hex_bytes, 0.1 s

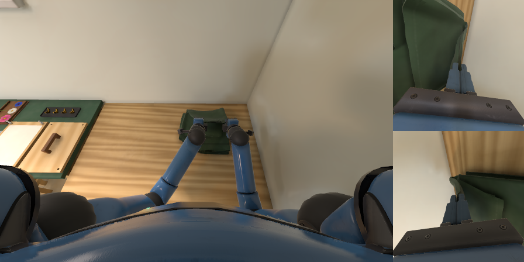R 179 642 473, -2 58 82, 1 82 -58, 5. L 16 641 477, 7 58 81, 4 -81 58, 5. Base. Head 0 57. Camera 1607, 0 84 54, 100 0 0

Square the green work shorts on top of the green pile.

7FB8A17D783A802800F9080475D7D87C37FB7F9F85800800800800800
